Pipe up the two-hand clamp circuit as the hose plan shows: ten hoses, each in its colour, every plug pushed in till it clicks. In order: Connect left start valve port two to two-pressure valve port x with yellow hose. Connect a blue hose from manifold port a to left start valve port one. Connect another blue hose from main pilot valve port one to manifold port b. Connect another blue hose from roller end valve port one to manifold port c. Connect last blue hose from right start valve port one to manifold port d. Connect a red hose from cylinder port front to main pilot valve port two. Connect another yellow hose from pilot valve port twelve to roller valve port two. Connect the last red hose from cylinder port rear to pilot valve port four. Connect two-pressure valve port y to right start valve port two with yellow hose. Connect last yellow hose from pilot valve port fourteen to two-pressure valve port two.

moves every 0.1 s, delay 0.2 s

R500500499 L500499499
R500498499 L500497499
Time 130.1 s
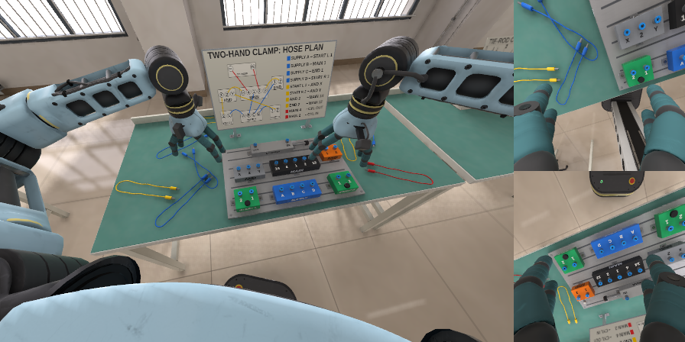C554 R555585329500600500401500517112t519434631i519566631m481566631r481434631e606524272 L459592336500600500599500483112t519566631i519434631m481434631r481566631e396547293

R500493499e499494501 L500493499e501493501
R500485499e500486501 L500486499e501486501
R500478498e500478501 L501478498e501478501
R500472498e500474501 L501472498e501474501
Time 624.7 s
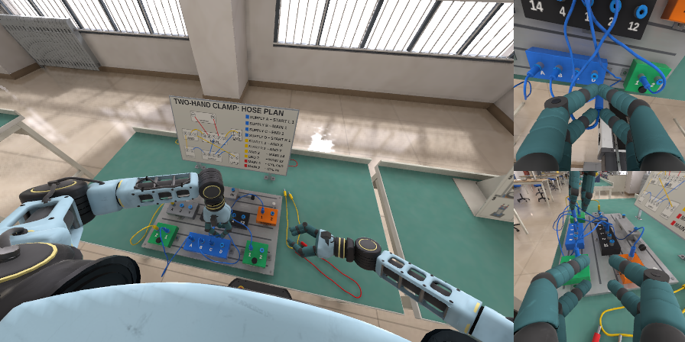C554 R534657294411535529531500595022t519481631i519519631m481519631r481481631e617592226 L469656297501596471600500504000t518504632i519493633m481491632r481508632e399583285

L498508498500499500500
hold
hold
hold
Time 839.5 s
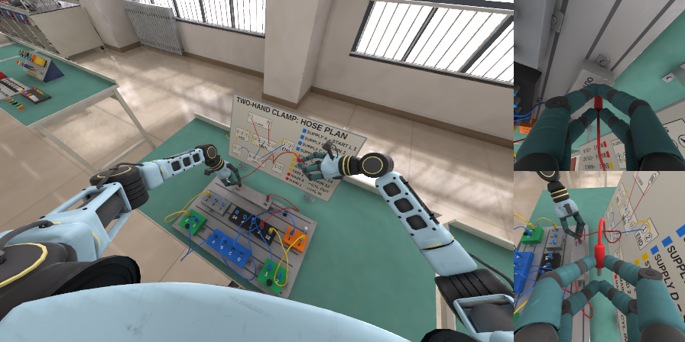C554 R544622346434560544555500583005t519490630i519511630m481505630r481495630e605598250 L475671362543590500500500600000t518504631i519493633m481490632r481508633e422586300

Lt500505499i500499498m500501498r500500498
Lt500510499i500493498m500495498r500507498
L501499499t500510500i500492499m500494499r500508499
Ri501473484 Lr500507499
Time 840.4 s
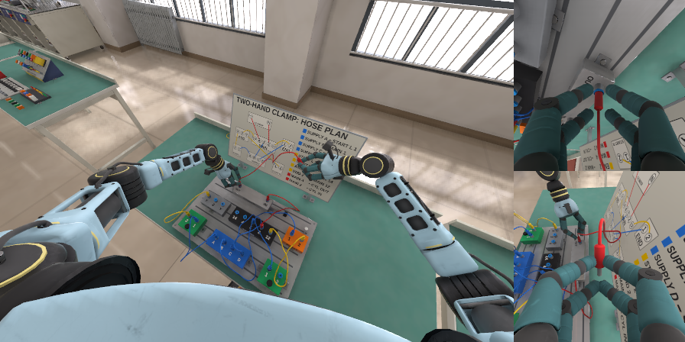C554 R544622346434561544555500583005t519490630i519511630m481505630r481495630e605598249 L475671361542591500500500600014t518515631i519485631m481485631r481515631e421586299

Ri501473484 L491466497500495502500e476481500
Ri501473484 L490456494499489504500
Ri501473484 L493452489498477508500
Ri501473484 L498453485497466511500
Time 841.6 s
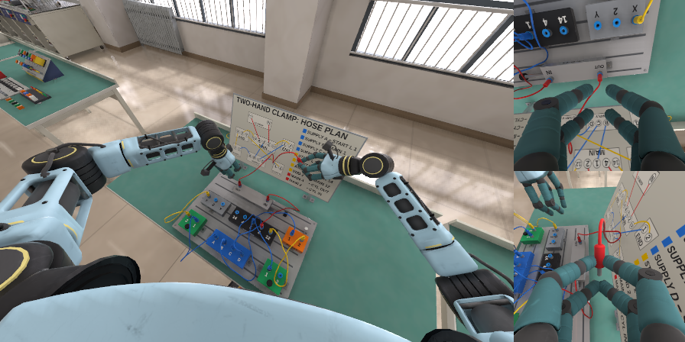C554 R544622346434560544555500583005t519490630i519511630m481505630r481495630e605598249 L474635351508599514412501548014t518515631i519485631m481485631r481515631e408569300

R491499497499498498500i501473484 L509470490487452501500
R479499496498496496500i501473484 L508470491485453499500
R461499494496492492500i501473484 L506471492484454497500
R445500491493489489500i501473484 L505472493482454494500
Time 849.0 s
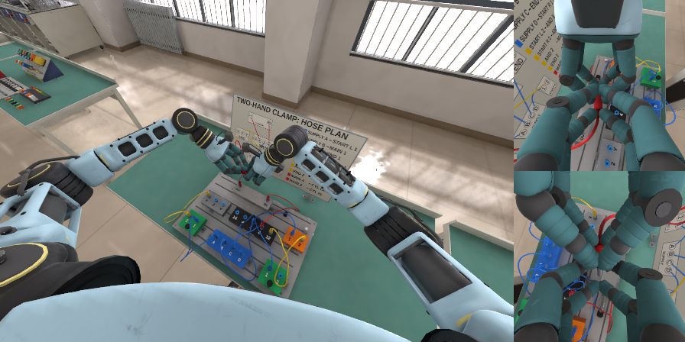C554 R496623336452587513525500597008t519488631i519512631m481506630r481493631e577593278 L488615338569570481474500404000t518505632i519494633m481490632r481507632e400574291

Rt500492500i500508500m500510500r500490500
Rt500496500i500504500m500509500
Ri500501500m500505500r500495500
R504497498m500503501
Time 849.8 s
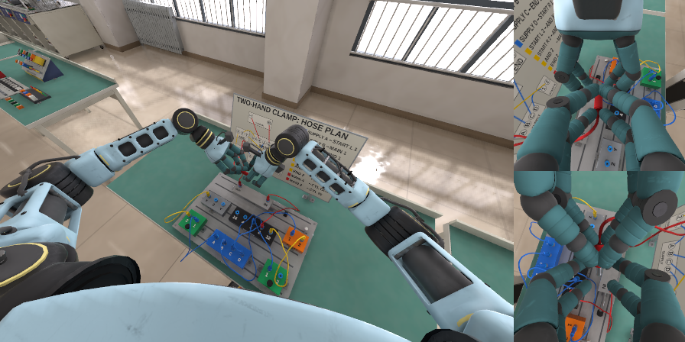C554 R498621336452587513525500597022t519481631i519519631m481519631r481481631e580593277 L488615338569570481474500404000t518505632i519494633m481490632r481507632e400574291

R552520476503502513500 L502502496501507504500
R554528473504502515500 L503505494503514508500
R551531474504502514500 L504508492505521511500
R543527478504502512500 L505511489508528514500
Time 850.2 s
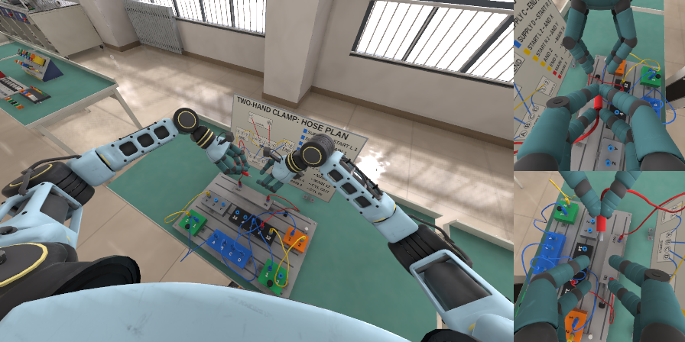C554 R516626329440578517528500596022t519481631i519519631m481519631r481481631e596599261 L488616337564573477466500406000t518505632i519494633m481490632r481507632e402575293

R532521484503502509500e523498463 L504514486511535517500e530495524
R520513489502501506500 L502516484515539518500e529493522
R510507494 L501517483517541517500e526494518
L500518483519541514500e521496513
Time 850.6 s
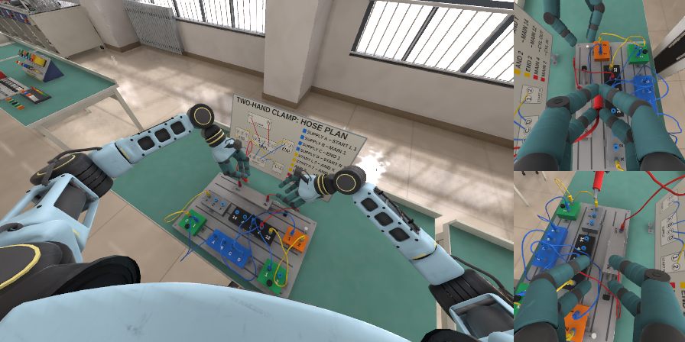C554 R527633323432570521530500595022t519481631i519519631m481519631r481481631e605599246 L489621334542585467437501423000t518505632i519494633m481490632r481507632e410574301

L499518482520542511500
L498519483521542508500
L497520483521542506500
R499499499 L496521484521542503500
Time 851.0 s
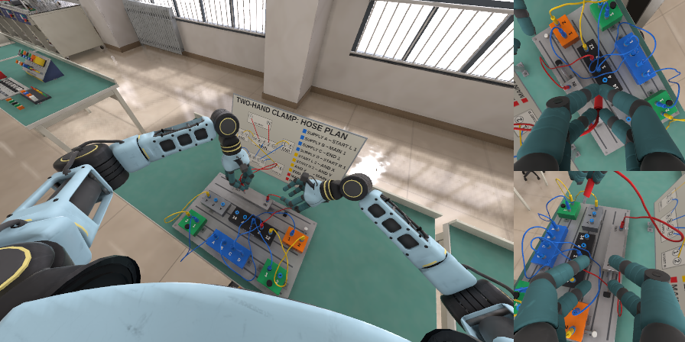C554 R529635322431569522530500595022t519481631i519519631m481519631r481481631e606599244 L488628328510596475406501465000t518505632i519494633m481490632r481507632e416573304

L495522484520543500500
L494523485518544497500
L494524486516544494500
L493526488515544492500e476499485
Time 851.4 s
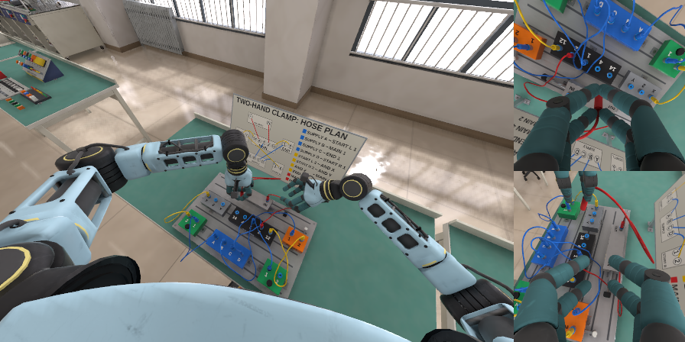C554 R529635323431569522530500595022t519481631i519519631m481519631r481481631e606599245 L486637323501600502403500525000t518505632i519494633m481490632r481507632e412574301

L494530489513544491500
L494535490511541491500
L496541491509534491500
L497542493506524492500
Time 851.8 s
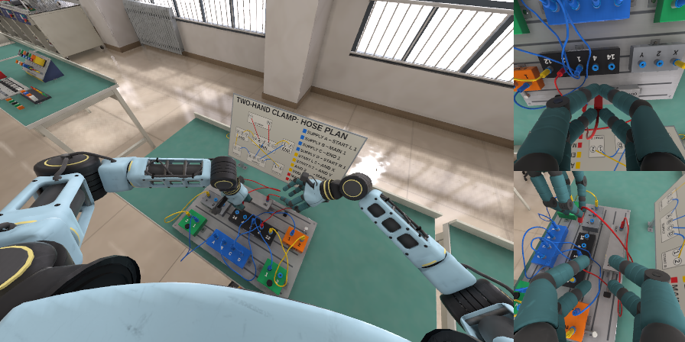C554 R529634323431569522530500595022t519481631i519519631m481519631r481481631e606599245 L485648320515598515430500572000t518505632i519494633m481490632r481507632e404574296

L498537495504515494500
L498526497
L499513498501503499500
hold
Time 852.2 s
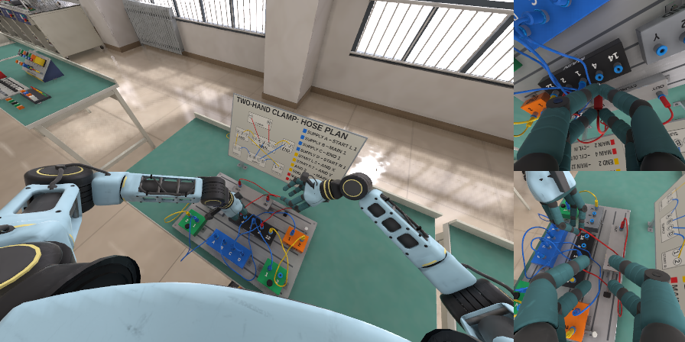C554 R529635323431569522530500595022t519481631i519519631m481519631r481481631e606599245 L484660318526595516449500586000t518505632i519494633m481490632r481507632e402577292

hold
L500500499
hold
hold
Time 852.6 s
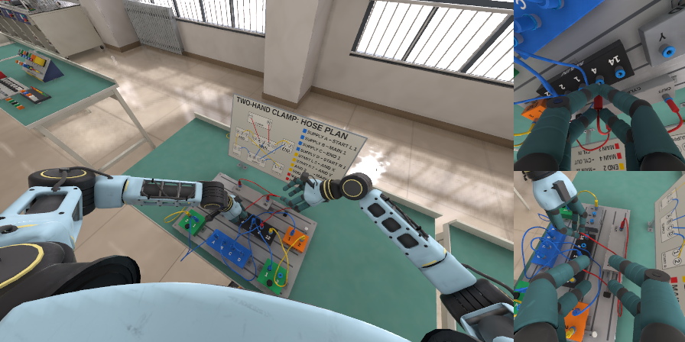C554 R529635323431569522530500595022t519481631i519519631m481519631r481481631e606599245 L484662318527595516450500587000t518505632i519494633m481490632r481507632e402578292

hold
R499500499 L500500500
hold
hold
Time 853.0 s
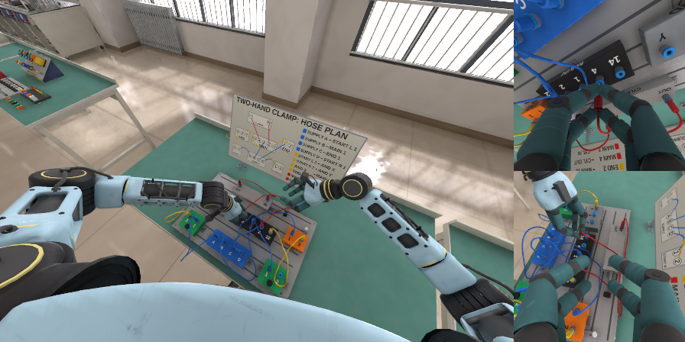C554 R529635323431569522530500595022t519481631i519519631m481519631r481481631e606599245 L484662318527595516450500587000t518505632i519494633m481490632r481507632e402578292

hold
R500499499
hold
hold
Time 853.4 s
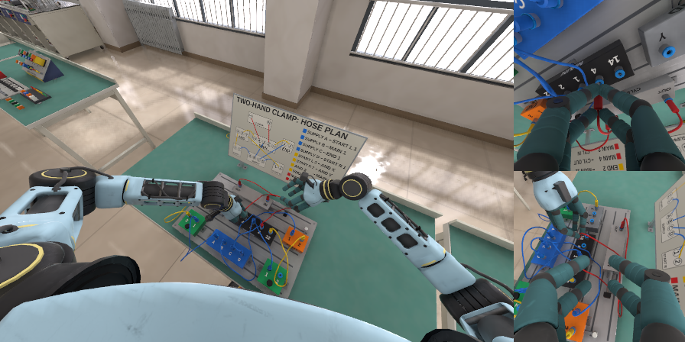C554 R529635323431569522530500595022t519481631i519519631m481519631r481481631e606599245 L484662318527595516450500587000t518505632i519494633m481490632r481507632e402578292

hold
hold
hold
hold
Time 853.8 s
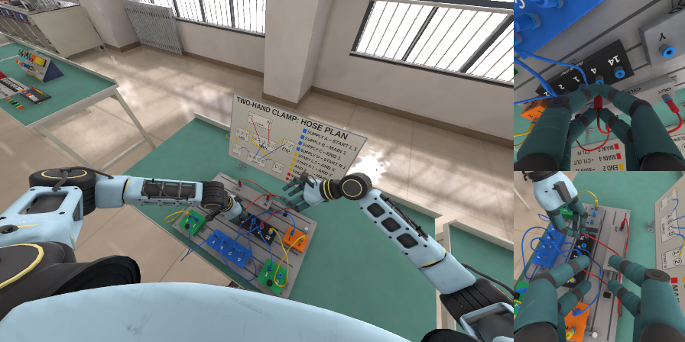C554 R529635323431569522530500595022t519481631i519519631m481519631r481481631e606599245 L484662318527595516450500587000t518505632i519494633m481490632r481507632e402578292

hold
hold
hold
hold
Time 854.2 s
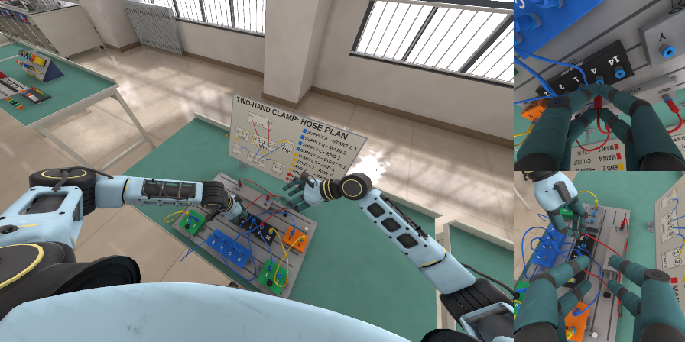C554 R529635323431569522530500595022t519481631i519519631m481519631r481481631e606599245 L484662318527595516450500587000t518505632i519494633m481490632r481507632e402578292

hold
hold
hold
hold
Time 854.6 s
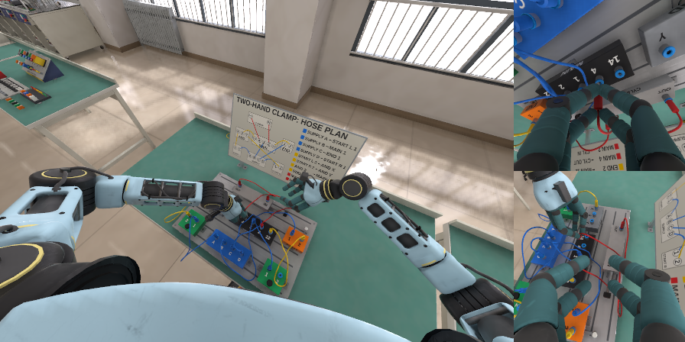C554 R529635323431569522530500595022t519481631i519519631m481519631r481481631e606599245 L484662318527595516450500587000t518505632i519494633m481490632r481507632e402578292

hold
L500501499502500495500
L500504500505500491500
L500507500508499486500
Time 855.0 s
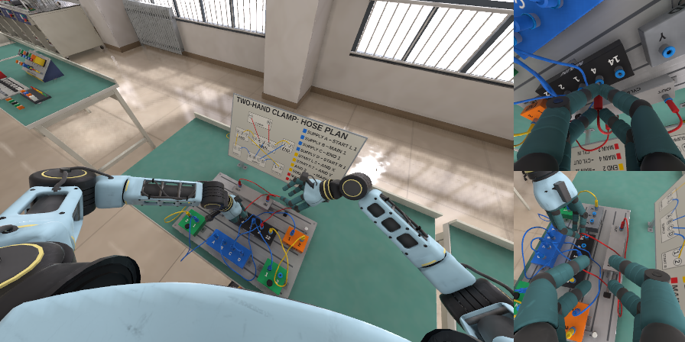C554 R529635323431569522530500595022t519481631i519519631m481519631r481481631e606599245 L484662318527595516450500587000t518505632i519494633m481490632r481507632e402578291

L500508501510500483500
L500507500509500483500
L500506500508500486500
L500503499505500491500
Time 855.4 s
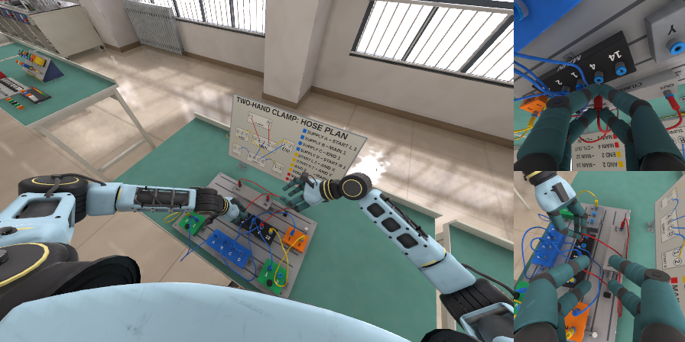C554 R529635323431569522530500595022t519481631i519519631m481519631r481481631e606599245 L485665319542587525450500586000t518505632i519494633m481490632r481507632e397579285

L500502499
hold
hold
hold
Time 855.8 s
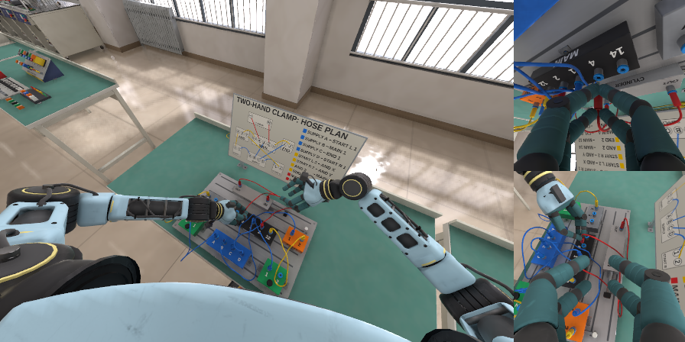C554 R529635323431569522530500595022t519481631i519519631m481519631r481481631e606599245 L485666319551581529450500586000t518505632i519494633m481490632r481507632e396581283

L500499499
hold
hold
hold
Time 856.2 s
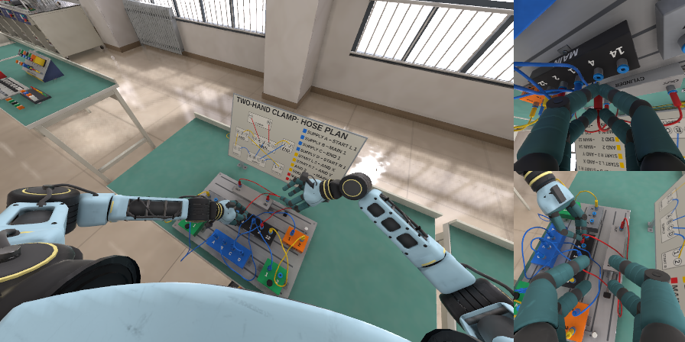C554 R529635323431569522530500595022t519481631i519519631m481519631r481481631e606599245 L485666319551581529450500586000t518505632i519494633m481490632r481507632e396581283

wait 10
L502502500
L504505501
L504507501
L502507500
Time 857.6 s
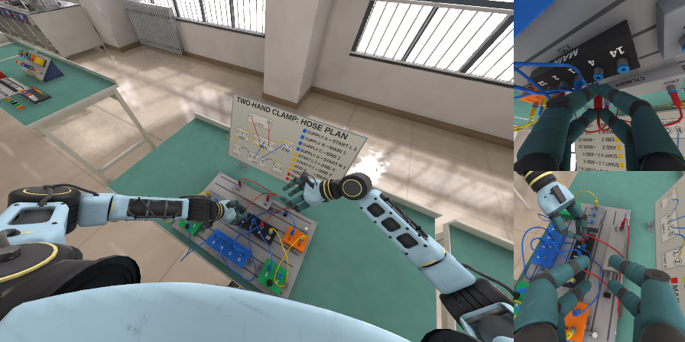C554 R529635323431569522530500595022t519481631i519519631m481519631r481481631e606599245 L486667319551581529450500586000t518505632i519494633m481490632r481507632e397581283

L500505498
L498504497
hold
hold
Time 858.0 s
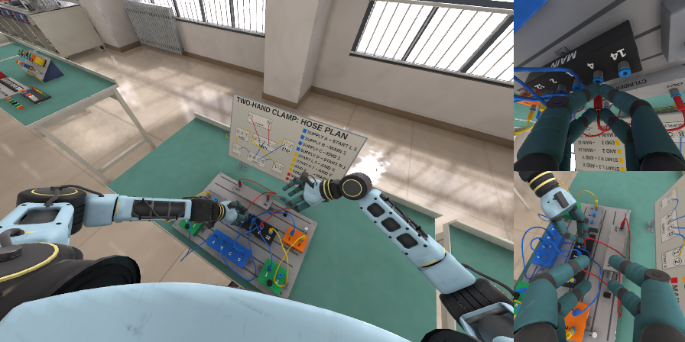C554 R529635323431569522530500595022t519481631i519519631m481519631r481481631e606599245 L486669319551581529450500586000t518505632i519494633m481490632r481507632e397583283

hold
L500500499
hold
hold
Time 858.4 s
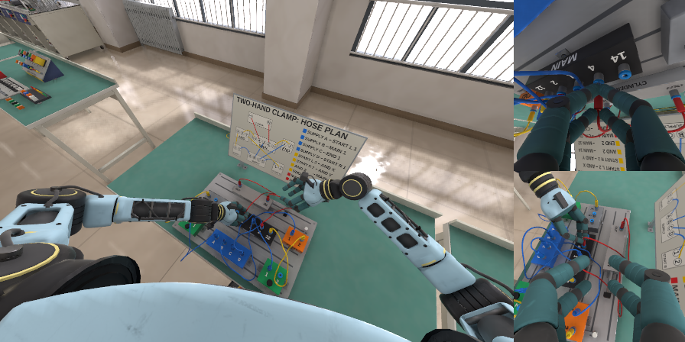C554 R529635323431569522530500595022t519481631i519519631m481519631r481481631e606599245 L486669319551581529450500586000t518505632i519494633m481490632r481507632e397583283

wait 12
L499500498
L497501497
L496501496
L496502496
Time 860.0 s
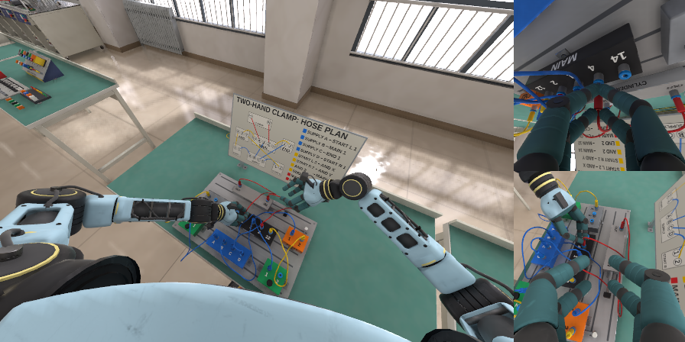C554 R529635323431569522530500595022t519481631i519519631m481519631r481481631e606599245 L486669319551581529450500586000t518505632i519494633m481490632r481507632e397582283

L498504497
L499506498
L499507499
L499508499
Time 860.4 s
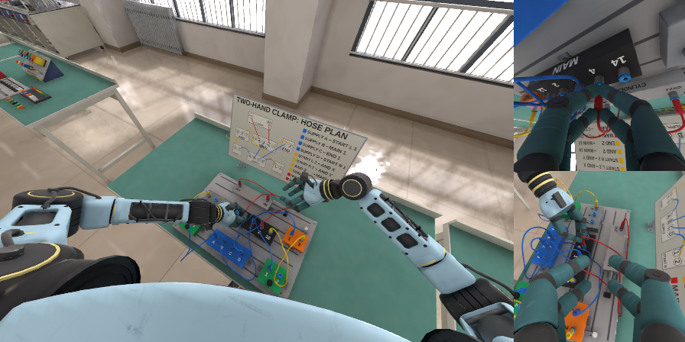C554 R529635323431569522530500595022t519481631i519519631m481519631r481481631e606599245 L485670318551581530450500587000t518505632i519494633m481490632r481507632e397583282

L500508499
L499510499
L499511499
L499512499
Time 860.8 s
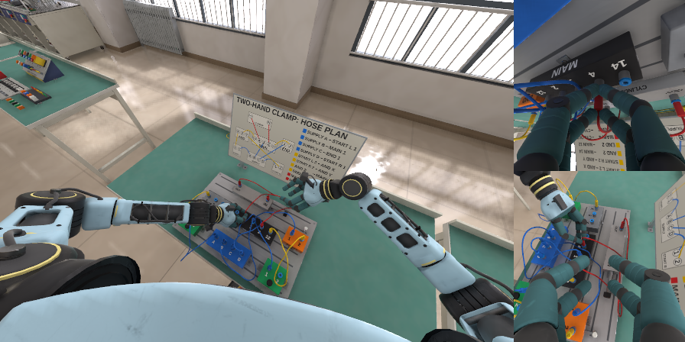C554 R529635323431569522530500595022t519481631i519519631m481519631r481481631e606599245 L485672319552580530450500587000t518505632i519494633m481490632r481508632e397584282

hold
L499508499
hold
hold
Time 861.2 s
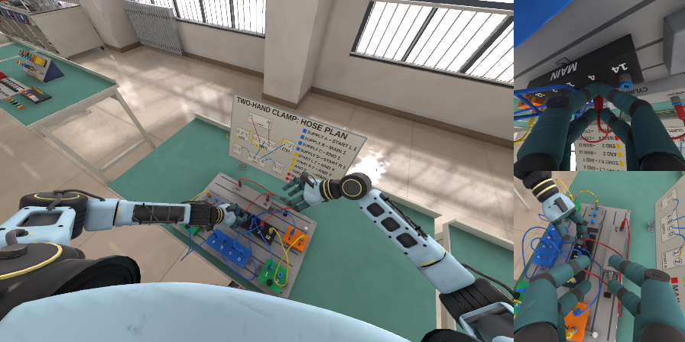C554 R529635323431569522530500595022t519481631i519519631m481519631r481481631e606599246 L485673319552580530450500587000t518505632i519494633m481490632r481508632e398584282

hold
L498508498
L498508497
hold
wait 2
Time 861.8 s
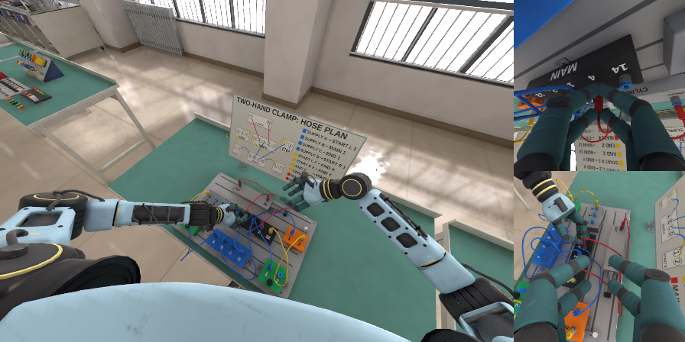C554 R529635323431569522530500595022t519481631i519519631m481519631r481481631e606599246 L484673319552580530450500587000t518505632i519494633m481491632r481508632e397584282

hold
hold
hold
hold
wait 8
